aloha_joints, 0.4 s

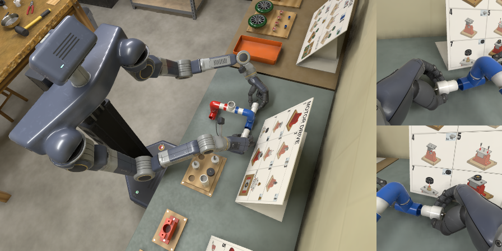R joints -36 34 -2 68 7 -48 48, 543 209 30, -2 66 -75, 100 4 1, 26, tips 15 27 124, 23 68 125, 5 68 125, -10 43 56, -22 42 51. L joints 68 46 -49 61 83 -73 -18, 537 392 30, 3 -65 -76, -100 -3 -2, 26, tips 15 -25 124, 24 -66 125, 6 -66 125, -10 -42 56, -22 -42 51. Torso joints 558. Base. Camera 677 -275 1072, -34 37 -87, 89 43 -16
[1.186, 0.801, -0.850, 1.056, 1.443, -1.274, -0.308, 0.27, 0.015, -0.025, 0.124, 0.024, -0.066, 0.125, 0.006, -0.066, 0.125, -0.010, -0.042, 0.056, -0.022, -0.042, 0.051, -0.631, 0.589, -0.027, 1.181, 0.117, -0.838, 0.833, 0.27, 0.015, 0.027, 0.124, 0.023, 0.068, 0.125, 0.005, 0.068, 0.125, -0.010, 0.043, 0.056, -0.022, 0.042, 0.051, 0.558, 0.000, 0.000, 0.000]

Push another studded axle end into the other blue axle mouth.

[1.169, 0.775, -0.844, 1.041, 1.458, -1.273, -0.299, 0.12, 0.020, -0.056, 0.112, 0.022, -0.050, 0.120, 0.005, -0.051, 0.119, -0.011, -0.042, 0.056, -0.021, -0.042, 0.051, -0.648, 0.578, -0.016, 1.141, 0.142, -0.755, 0.860, 0.12, 0.017, 0.057, 0.112, 0.022, 0.052, 0.120, 0.006, 0.053, 0.119, -0.011, 0.043, 0.056, -0.021, 0.041, 0.052, 0.558, 0.000, 0.000, 0.000]
